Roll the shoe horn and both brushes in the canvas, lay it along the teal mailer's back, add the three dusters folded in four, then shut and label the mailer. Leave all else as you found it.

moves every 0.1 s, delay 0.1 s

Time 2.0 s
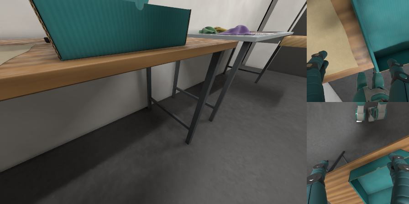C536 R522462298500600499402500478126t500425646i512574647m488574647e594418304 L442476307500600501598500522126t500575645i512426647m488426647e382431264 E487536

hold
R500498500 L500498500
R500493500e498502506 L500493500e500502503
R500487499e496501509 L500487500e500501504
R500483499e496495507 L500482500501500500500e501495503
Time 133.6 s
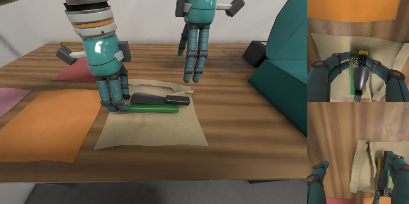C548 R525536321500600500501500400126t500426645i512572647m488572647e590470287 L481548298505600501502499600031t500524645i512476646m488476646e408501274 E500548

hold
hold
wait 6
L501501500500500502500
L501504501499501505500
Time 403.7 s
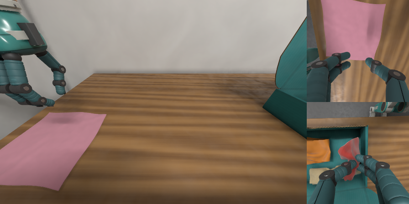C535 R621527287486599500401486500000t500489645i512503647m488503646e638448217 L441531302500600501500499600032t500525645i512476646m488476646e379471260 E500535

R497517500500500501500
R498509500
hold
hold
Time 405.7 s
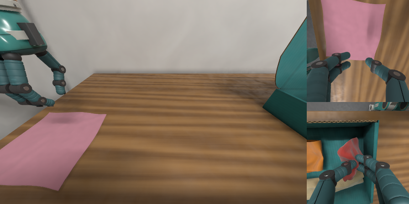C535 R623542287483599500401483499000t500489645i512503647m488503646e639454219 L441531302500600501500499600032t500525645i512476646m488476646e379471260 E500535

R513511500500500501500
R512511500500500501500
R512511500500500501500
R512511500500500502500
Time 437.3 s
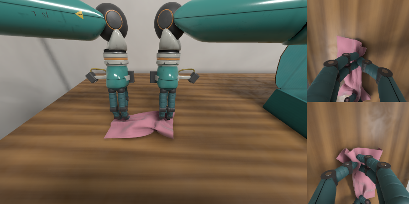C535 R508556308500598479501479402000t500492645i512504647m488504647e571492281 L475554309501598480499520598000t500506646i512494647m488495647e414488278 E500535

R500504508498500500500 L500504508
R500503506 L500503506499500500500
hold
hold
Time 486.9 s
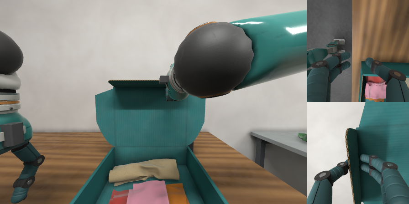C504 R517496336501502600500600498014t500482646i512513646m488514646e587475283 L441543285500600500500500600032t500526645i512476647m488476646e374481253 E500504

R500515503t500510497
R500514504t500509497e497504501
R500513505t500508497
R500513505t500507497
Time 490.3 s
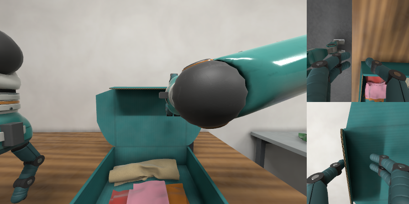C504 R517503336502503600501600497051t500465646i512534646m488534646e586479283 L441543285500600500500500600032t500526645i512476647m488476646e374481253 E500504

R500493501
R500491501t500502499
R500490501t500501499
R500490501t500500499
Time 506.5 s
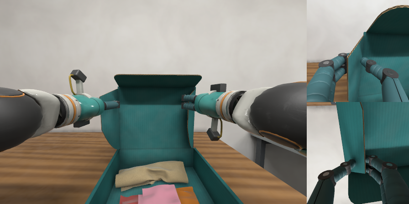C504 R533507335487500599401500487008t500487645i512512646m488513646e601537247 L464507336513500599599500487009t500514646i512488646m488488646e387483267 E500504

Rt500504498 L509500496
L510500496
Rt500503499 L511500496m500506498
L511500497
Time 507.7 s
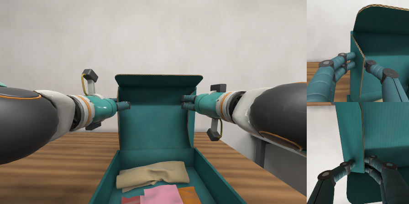C504 R533507335487500599401500487009t500486646i512513646m488513646e601537247 L472508333513500599599500487010t500514646i512487647m488487647e395482273 E500504

Rt500503498 L507500501
L506499501m500505498
hold
Lm500504499
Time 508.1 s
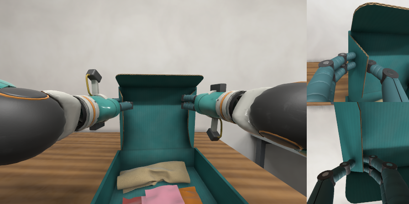C504 R533507335487500599401500487009t500486645i512513646m488513646e601537247 L474508333513500599599500487009t500514646i512488646m488488646e396482274 E500504

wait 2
L505500500i500503499m500503499
Rt500503499 L506500501
L507500502
L508499502500502499500
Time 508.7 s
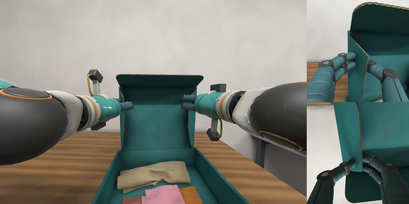C504 R533507335487500599401500487009t500486645i512513646m488513646e601537247 L475508334513500599599500487010t500514646i512487646m488488646e397483274 E500504

L507499502
L506500502t500499500e504496504
Rt500503500 Le504495504
Li500504499
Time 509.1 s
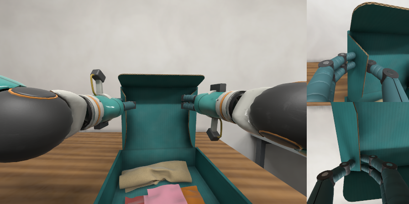C504 R533507335486500599401500486009t500486645i512513646m488513646e601537247 L476508334514500599599500486010t500514646i512487646m488488646e398482275 E500504

Lm500504499
hold
Rt500503499
R501500500t500494499i500508500m500508500 L504500500t500509499i500495499m500494499
R503501498501498500500t500483499i500517500m500517500 L504500498t500520499i500485500m500485500
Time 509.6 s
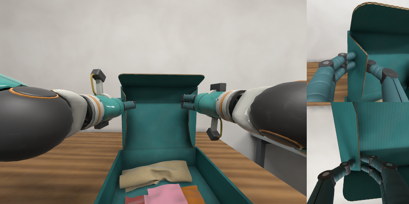C504 R533507335486500599401500486009t500486646i512513646m488513646e601537247 L476507334513500599599500487009t500514646i512487647m488487647e398481275 E500504

R504501497t500472498i500523500m500523500 L503500497t500527499i500474499m500478499
R504501497500498499500t500468498i500526500m500526500 L503499498t500527500i500466498m500470499
R503500497t500459495i500529500m500529500 L501499498500502500500t500526500i500462496m500459495
R503500498500498500500t500466495 L500500498i500477499m500462494
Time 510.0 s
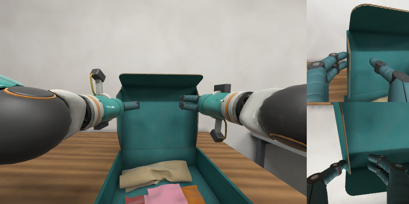C504 R534507334484500599401500484054t500462645i512533647m488533647e604537245 L476507333514500599599499486056t500538645i512464646m488466646e398481275 E500504

R503500498500498500500t500480498 L499500498i500491500m500477496
R504500498500498500500t500502502 L499500498500501500500i500502502m500500502
R504500498500497500500t500512505 L499500498m500511504
R504500498500497500500t500512504 L499500498500502500500m500512504
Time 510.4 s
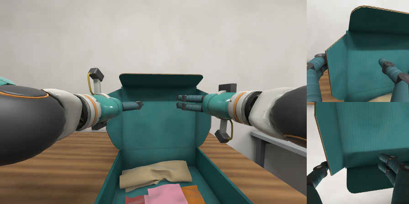C504 R536507333481500598402500481103t500434643i512554647m488554647e608535243 L476507332516500599599500484099t500555645i512443646m488435644e397481274 E500504

R504500498500497500500t500509502 L498500498m500508502
R503500498500496500500t500506501 L497500499500503500500i500502500
R504500499500495500500 L497500499500504500500
R505500499500494500500 L497500498500505500500
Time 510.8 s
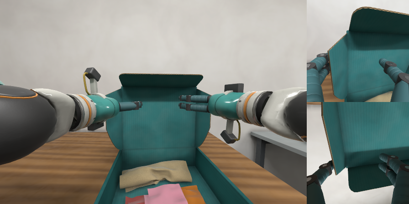C504 R537507332476500597403500476093t500444645i512554647m488554647e611533241 L475507331519500598598500481094t500556645i512445647m488445646e395480273 E500504

R505500499500494500500 L496501498500506499500
R505500499500493500500t500499500 L496501499500507499500
R505500500501492500500t500498500 L496500499500508500500
R504500499501492500500 L496500498500508500500
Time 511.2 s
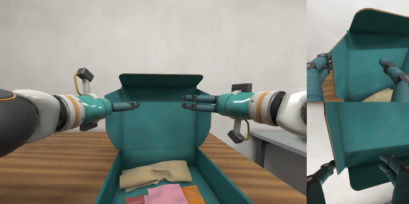C504 R539507331465500594406500465091t500446646i512554647m488554647e619527236 L474507331529499596596499471093t500556645i512446646m488445647e388477267 E500504

R504500498500491500500 L497500498499508500500
R504499498499490500500 L497500497499509501500
R503499498498489499500 L497499497499511501500
R503499498498487498500 L497500497498512501500
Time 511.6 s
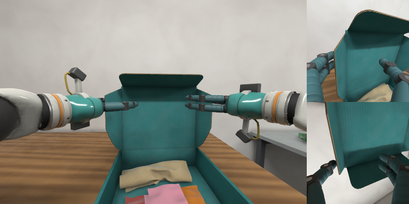C504 R540507330452500588412500452093t500445646i512554647m488554647e627518234 L473507329542501591591500458093t500556645i512446646m488445647e381474261 E500504

R504499498498486498500 L496500496497513501500
R504498497497486498500 L496499496496514502500
R503498497496486497500 L496499496496514502500
R504498497497486496500 L496499495497514503500
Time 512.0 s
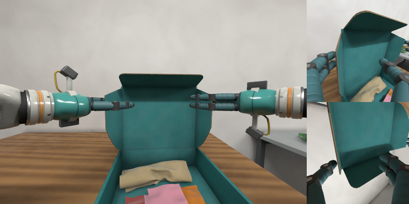C504 R541507329437505578422500437093t500445646i512554647m488554647e632506233 L472507328557505582582499443093t500556645i512446646m488445647e376471255 E500504

R504499497497486496500 L495499495496513503500
R504498497496486495500 L495498496495513504500
R504498498496488495500 L496499496496512504500
R503498499497492496500 L497500497497508503500
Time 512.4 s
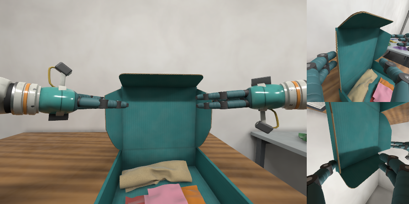C504 R543507327423513562437500422093t500444646i512554647m488554647e635486235 L470507325572513568569499427093t500556645i512446646m488445647e372469247 E500504

R501500499498495497500 L498500498498505503500
R501500499498496498500 L500499499498505503500
R501499499498496498500 L505500497498506502500e497521497
R501499499499496497500 L505500497498505502500e496535495
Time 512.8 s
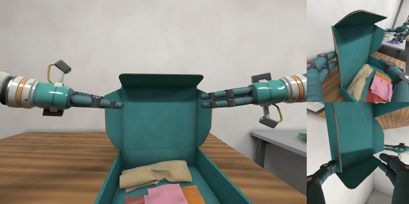C504 R544506326418519554445500417093t500444646i512554647m488554647e635477237 L469507324578519560561499421093t500556645i512445646m488445647e369472244 E500504

R501499499499496497500 L496500500498503502500e495541490
R502499499497493495500t500500499 L489499502497505505500e497539490
R504499498496489492500 L491498498496510507500e500529496
R505497499496487491500 L493496497496513508500e503515502
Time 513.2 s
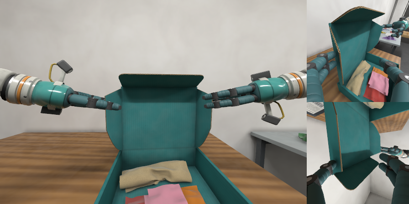C504 R545506326415526545453500411094t500444645i512554647m488554647e633469239 L467507323581528551553499415093t500556645i512445646m488445647e368490240 E500504

R505499499496487491500t500501500 L494497498496513508500
R504498500497488491500 L495496499497512507500
R504500500497489492500 L495500499496511507500
R504499500498490492500 L494498499497511508500
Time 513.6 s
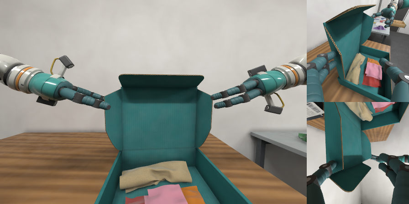C504 R549505327412540526471500404093t500444645i512554647m488554647e631464247 L467506324586540534537499407093t500556645i512446646m488445647e372491246 E500504

R504499500498490492500t500501501 L494498499498510508500
R503499501498490493500 L496499500498510507500
R503499501499491493500 L496499500498509507500
R502499500499491493500 L496499500498509507500
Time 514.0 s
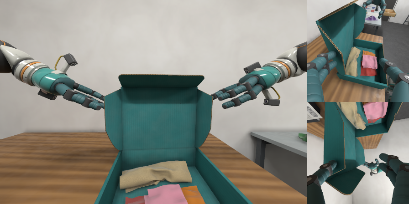C504 R550506325414550512486500401093t500444646i512554647m488554647e626463250 L463506321585550518522499402093t500556645i512446646m488445647e373490250 E500504

R502499500499492493500 L497499500499509507500
R501500500500494495500 L498499500
L499500500500502502500
hold
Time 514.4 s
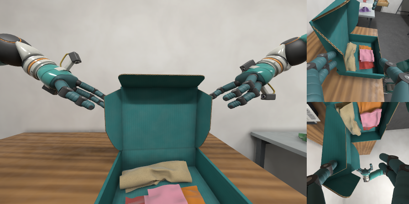C504 R551506324418557503496500400093t500445646i512554647m488554647e623462253 L461506321582557510512499401093t500556645i512446646m488445647e376489253 E500504

hold
R498500499500501500500 L502500499500499500500
R497500498 L503500498501498500500
R497500498 L504500498
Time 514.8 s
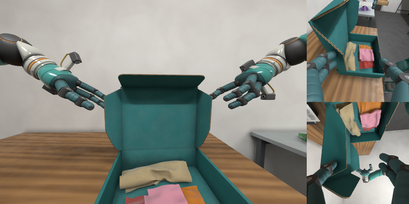C504 R550506324418557504495500400093t500445646i512554647m488554647e624462253 L462506321581557510513499401093t500556645i512446646m488445647e375488253 E500504

R498500498t500500499 L505500499
R498500499 L506500498
R497500499 L507500497500500500500
R496500498500499500500 L507500498i500500501
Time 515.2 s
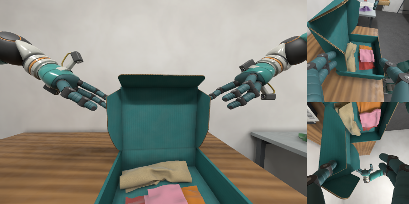C504 R550506324418557504495500400093t500444645i512554647m488554647e624462253 L463506320581557511514500401093t500556645i512445646m488445647e375489253 E500504

R495500498 L508500498500499500500
R495500499501499500500 L508500498
R496500499501499500500t500501501 L507501498
R497500498 L506501499500500500500i500502500
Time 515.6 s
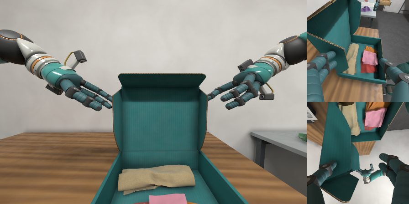C504 R548506323418557504496500400093t500444645i512554647m488554647e623462253 L467506319581557512515500401094t500556645i512444647m488445647e376488254 E500504

R497501498500499500500 L505501498i500503500
R497502496 L504502496
R498502493 L503502494
R499503490 L502503491i500503500
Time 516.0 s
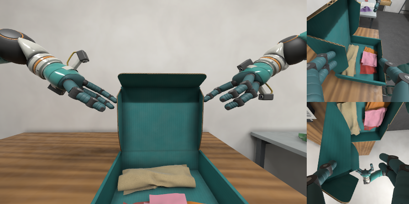C504 R547506321418557503496500400093t500444645i512554647m488554647e624461252 L469507318581557513515500401094t500556645i512444647m488445647e375489253 E500504

R500504489 L503504489
R500505488t500502500 L502505488
R500506488 L502505488i500503501
R500505489 L502504489i500503501
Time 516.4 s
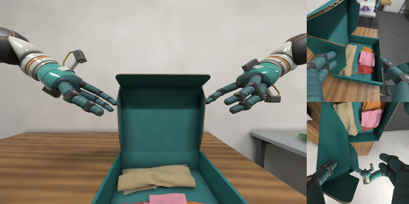C504 R547508317418557503496500400093t500445646i512554647m488554647e627461248 L469509313581557513516500401093t500556645i512445646m488445647e373489250 E500504

R500505490 L501504490
R501505490 L501505490i500504501
R501505490t500500501 L501505490
R501505491 L501505490i500503500
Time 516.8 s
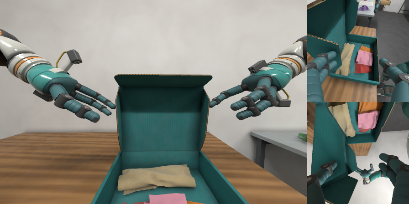C504 R547510312418557503496500400092t500445645i512554647m488554647e628461245 L470510309581557513515500401093t500556645i512446647m488445647e372489247 E500504

R500505491 L501505491
R500503495 L500503495
Li500499500
Rt500499499 Li500498500
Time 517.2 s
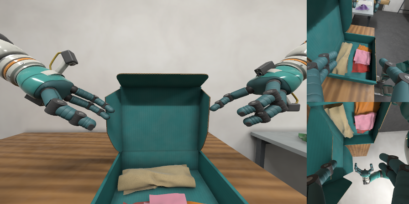C504 R547511309418557503497500400092t500445646i512554647m488554647e629462244 L470512306581557513515500401092t500556645i512448647m488445647e371489246 E500504

Li500497500
hold
R500500500 E500508
E500531
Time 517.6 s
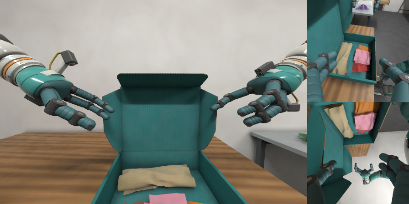C504 R547511309418557503497500400093t500444645i512554647m488554647e629462244 L470512306581557512515500401093t500556645i512446647m488445647e371489246 E500504

E500558
E500574
E500568
hold
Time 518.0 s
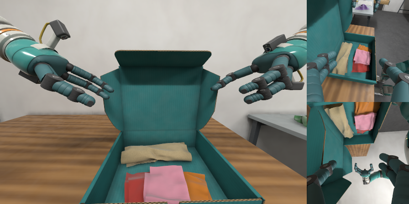C513 R547507312418557502497500400093t500444645i512554647m488554647e630457247 L470507308581557513516500401093t500556645i512446647m488445647e371484247 E500518

hold
hold
hold
hold
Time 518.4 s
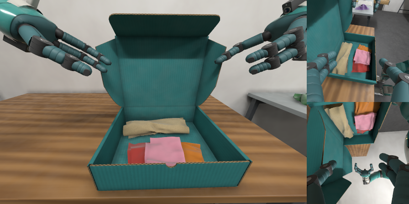C523 R548505309418557504495500400093t500444645i512554647m488554647e630455243 L471505307581557511514500401093t500556645i512446647m488445647e371482248 E500524

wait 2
R504499494499500500500t500498500i500503500m500502500 L497499495499499500500t500502500i500498500m500498500e496493494
R508498490497502500500 L493498490497498500500
R511496490495504501500m500502500 L490496490496497499500
R513496493494504501500i500501500 L487495493494495499500
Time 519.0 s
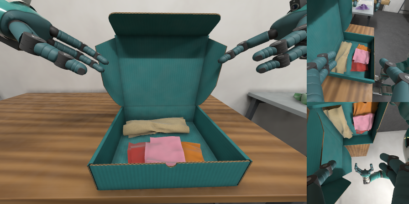C523 R550504306418557504493497400096t500443645i512556647m488556647e631454239 L469505304581558511516497401096t500557645i512444647m488444647e369479244 E500524

R515494498492506501500 L485493498492494499500
R516492501490507501500 L485493501491493499500
R515492503489507501500 L485492502491493499500
R513492503489508501500 L486492503490493499500
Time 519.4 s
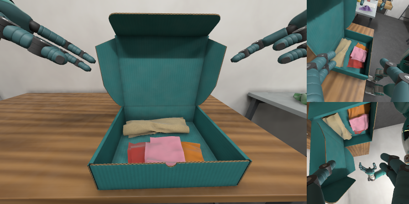C523 R556501306418556504485486402097t500442645i512557647m488556647e632453236 L463502303581558512524487404096t500558645i512444647m488444647e367476241 E500524

R511493503490508501500 L488492503490493499500
R510492504490508501500 L490492504491492499500
R507492504489508501500 L493492504491492499500
R505492504490507501500 L495492504490493499500
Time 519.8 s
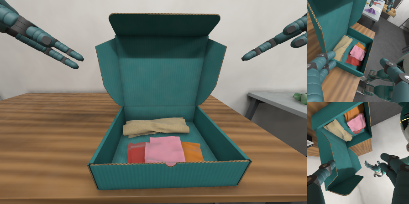C523 R562498307417556506473468409097t500442645i512557647m488556647e633452235 L458498305580559513536471411097t500558645i512444647m488444647e366471238 E500524

R504493506490507501500 L495492506490493499500
R503493508489508501500 L495492509490493499500
R503492509490508501500 L496492510490493499500
R503492509490508501500 L497491511491492499500
